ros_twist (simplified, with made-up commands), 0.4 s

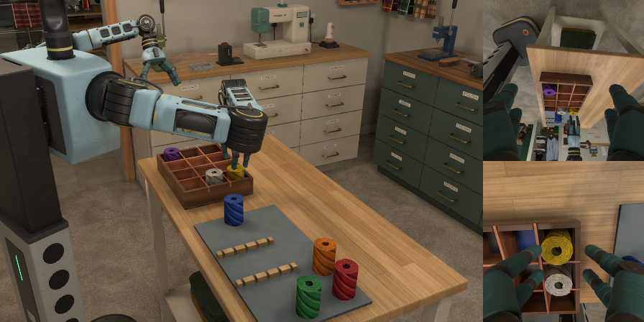R 450 -217 119, 1 0 -100, -42 -91 0, 54, tips 19 -35 131, 19 35 131, -19 34 131, -19 -34 131. L 533 236 250, -14 -46 -88, 95 -30 0, 112, tips 19 66 131, 19 -66 131, -19 -66 131, -19 66 131. Base. Camera -504 -1116 748, 66 61 -44, 67 -74 0

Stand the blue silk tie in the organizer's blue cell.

right_twist: {linear: {x: -0.069, y: -0.067, z: 0.011}, angular: {x: 0.01, y: 0.01, z: -0.91}}
right_gripper: {position: 0.054}
right_thumb: {thumb_x: 0.000, thumb_y: 0.000, thumb_z: 0.000}
right_index: {index_x: 0.000, index_y: 0.000, index_z: 0.000}
right_middle: {middle_x: 0.000, middle_y: 0.000, middle_z: 0.000}
right_ring: {ring_x: 0.000, ring_y: 0.000, ring_z: 0.000}
left_twist: {linear: {x: 0.000, y: 0.000, z: 0.000}, angular: {x: 0.00, y: 0.00, z: 0.00}}
left_gripper: {position: 0.112}
left_thumb: {thumb_x: 0.000, thumb_y: 0.000, thumb_z: 0.000}
left_index: {index_x: 0.000, index_y: 0.000, index_z: 0.000}
left_middle: {middle_x: 0.000, middle_y: 0.000, middle_z: 0.000}
left_ring: {ring_x: 0.000, ring_y: 0.000, ring_z: 0.000}
cmd_vel: {linear: {x: 0.000, y: 0.000}, angular: {z: 0.000}}
